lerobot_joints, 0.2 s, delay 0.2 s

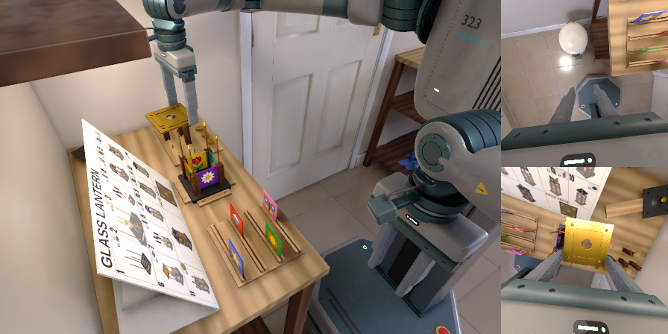R joints 80 65 -75 103 87 -97 27, 572 -437 221, 1 -1 -100, 18 -98 1, 103. L joints 88 38 -94 138 85 -88 103, 407 140 178, 0 0 -100, 6 -100 0, 46. Torso joints 755. Base. Camera 719 265 630, -33 -67 -66, -90 45 -1
{"right_j1.pos": 80.5, "right_j2.pos": 64.6, "right_j3.pos": -75.1, "right_j4.pos": 103.1, "right_j5.pos": 86.6, "right_j6.pos": -96.6, "right_j7.pos": 27.1, "right_grip.pos": 81, "left_j1.pos": 88.0, "left_j2.pos": 38.0, "left_j3.pos": -94.0, "left_j4.pos": 137.5, "left_j5.pos": 85.0, "left_j6.pos": -87.9, "left_j7.pos": 103.4, "left_grip.pos": 36, "t1.pos": 754.6, "forward.pos": 0.0, "left.pos": 0.0, "turn_left.pos": 0.0}

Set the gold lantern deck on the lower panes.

{"right_j1.pos": 80.4, "right_j2.pos": 64.6, "right_j3.pos": -76.6, "right_j4.pos": 115.4, "right_j5.pos": 88.0, "right_j6.pos": -95.4, "right_j7.pos": 45.5, "right_grip.pos": 72, "left_j1.pos": 87.9, "left_j2.pos": 37.9, "left_j3.pos": -94.0, "left_j4.pos": 137.5, "left_j5.pos": 84.9, "left_j6.pos": -87.9, "left_j7.pos": 103.5, "left_grip.pos": 36, "t1.pos": 755.3, "forward.pos": 0.0, "left.pos": 0.0, "turn_left.pos": 0.0}
